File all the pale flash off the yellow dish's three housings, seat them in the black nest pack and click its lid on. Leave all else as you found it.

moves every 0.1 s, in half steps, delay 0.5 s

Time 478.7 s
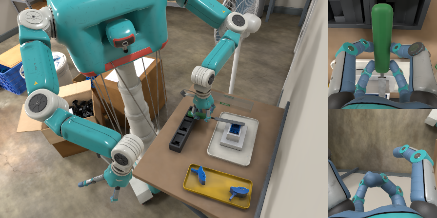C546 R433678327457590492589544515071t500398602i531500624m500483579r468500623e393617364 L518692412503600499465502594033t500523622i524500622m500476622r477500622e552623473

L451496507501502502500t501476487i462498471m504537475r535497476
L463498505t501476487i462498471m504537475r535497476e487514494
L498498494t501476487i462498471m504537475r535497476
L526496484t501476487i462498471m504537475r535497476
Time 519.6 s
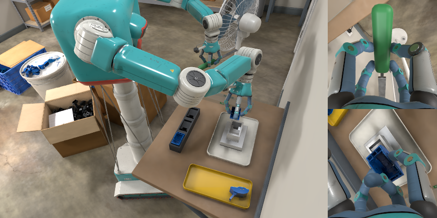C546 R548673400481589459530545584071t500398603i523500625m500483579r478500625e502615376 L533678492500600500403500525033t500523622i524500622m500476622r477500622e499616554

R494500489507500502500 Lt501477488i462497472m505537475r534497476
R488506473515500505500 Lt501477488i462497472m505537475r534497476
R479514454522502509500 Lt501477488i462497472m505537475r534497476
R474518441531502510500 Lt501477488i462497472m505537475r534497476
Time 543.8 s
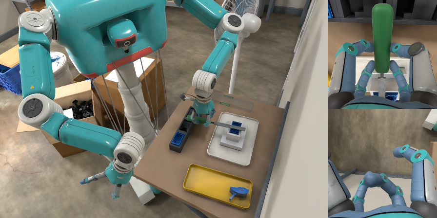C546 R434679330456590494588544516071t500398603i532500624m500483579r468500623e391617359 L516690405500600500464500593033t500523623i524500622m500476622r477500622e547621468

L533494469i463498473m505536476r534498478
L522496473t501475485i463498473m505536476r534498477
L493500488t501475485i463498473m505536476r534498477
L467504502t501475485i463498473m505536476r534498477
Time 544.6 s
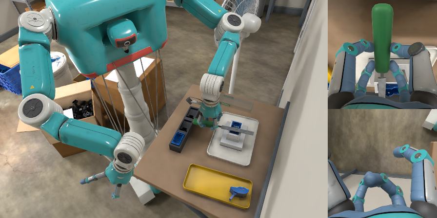C546 R434679330456590494588544516071t500398603i532500624m500483579r468500623e391617359 L522690399500600500464500593033t500523622i524500622m500476622r477500622e546619465

L541494485500500500500t501475485i463498473m505536476r534498477
L533496490t501475485i463498473m505536476r534498477
L501498504t501475485i463498473m505536476r534498477
L474500516501500502500t501475485i463498473m505536476r534498477
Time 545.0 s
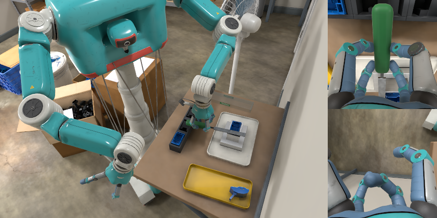C546 R434679330456590494588544516071t500398603i532500624m500483579r468500623e391617359 L515691399500600500464500593033t500523622i524500622m500476622r477500622e544621463

L461500523t501475485i463498473m505536476r534498477e497516510
L469498520t501475485i463498473m505536476r534498477
L499496504t501475485i463498473m505536476r534498477
L527496492t501475485i463498473m505536476r534498477
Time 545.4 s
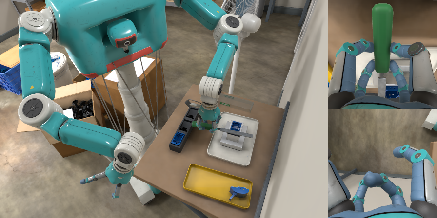C546 R434679330456590494588544516071t500398603i532500624m500483579r468500623e391617359 L521691397500600500464500593033t500523622i524500622m500476622r477500622e544619463

L541494485t501475485i463498473m505536476r534498477
L533494490t501475485i463498473m505536476r534498477
L501496504t501475485i463498473m505536476r534498477
L472498517t501475485i463498473m505536476r534498477
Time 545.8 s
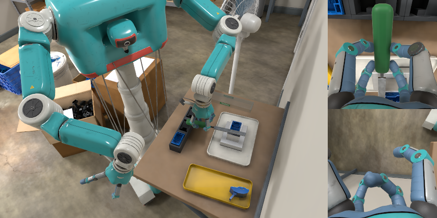C546 R434679330456590494588544516071t500398603i532500624m500483579r468500623e391617359 L515691400500600500464500593033t500523622i524500622m500476622r477500622e544621464

L460500523t501475485i463498473m505536476r534498477
L469498520t501475485i463498473m505536476r534498477
L499496504t501475485i463498473m505536476r534498477
L528496490t501475485i463498473m505536476r534498477
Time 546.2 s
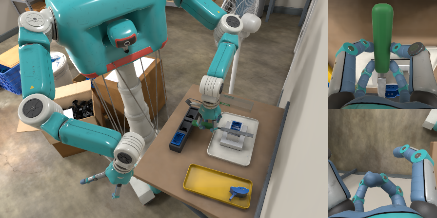C546 R434679330456590494588544516071t500398603i532500624m500483579r468500623e391617359 L522690398500600500464500593033t500523622i524500622m500476622r477500622e545620464

L541494485t501475485i463498473m505536476r534498478
L536494487t501475485i463498473m505536476r534498478
L517492489503498509500t501475485i463498473m505536476r534498477
L501490491508500516500t501475485i463498473m505536476r534498477
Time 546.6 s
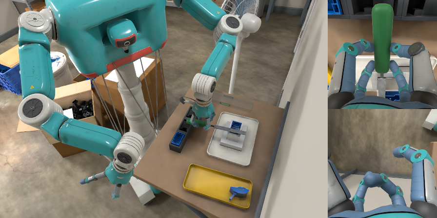C546 R434679330456590494588544516071t500398603i532500624m500483579r468500623e391617359 L516690401500600500464500593033t500523622i524500622m500476622r477500622e545620465

L493486494509500520500t501475485i463498473m505536476r534498478
L497484492506500517500t501475485i463498473m505536476r534498478
L517490489503498509500t501475485i463498473m505536476r534498477
L533496486t501475485i463498473m505536476r534498477
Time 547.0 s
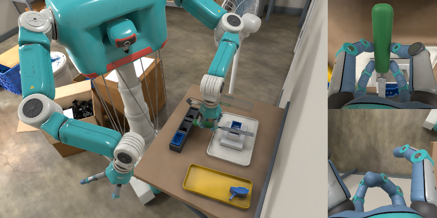C546 R434679330456590494588544516071t500398603i532500624m500483579r468500623e391617359 L523689398498600501464498593033t500523622i524500622m500476622r477500622e545619464

L539500486500500500500t501475485i463498473m505536476r534498478
L528500490t501475485i463498473m505536476r534498478
L499498503t501475485i463498473m505536476r534498478
L472496517t501475485i463498473m505536476r534498478
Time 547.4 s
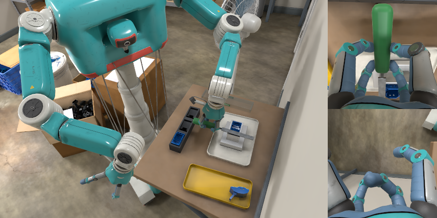C546 R434679330456590494588544516071t500398603i532500624m500483579r468500623e391617359 L524687396487599506464490593033t500523622i524500622m500476622r477500622e544618461

L461494523501500502500t501475485i463498473m505536476r534498478
L469494520t501475485i463498473m505536476r534498478
L499496504t501475485i463498473m505536476r534498478
L527498492t501475485i463498473m505536476r534498478
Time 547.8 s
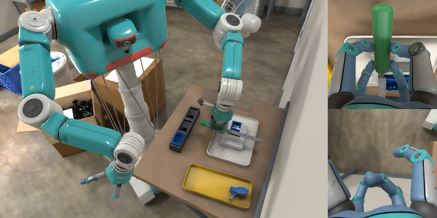C546 R434679330456590494588544516071t500398603i532500624m500483579r468500623e391617359 L529687394487599505464490593033t500523622i524500622m500476622r477500622e544617460

L539498486500498500500t501475485i463498473m505536476r534498478
L533498490t501475485i463498473m505536476r534498478
L501496504t501475485i463498473m505536476r534498478
L474494516t501475485i463498473m505536476r534498478
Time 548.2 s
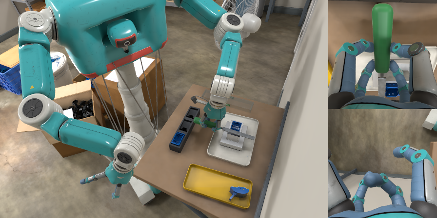C546 R434679330456590494588544516071t500398603i532500624m500483579r468500623e391617359 L524687396487599506465490593033t500523622i524500622m500476622r477500622e545618462

L461494523501500502500t501475485i463498473m505536476r534498478e504516516
L469494520t501475485i463498473m505536476r534498478e502512512
L498496505t501475485i463498473m505536476r534498478
L527498492t501475485i463498473m505536476r534498478
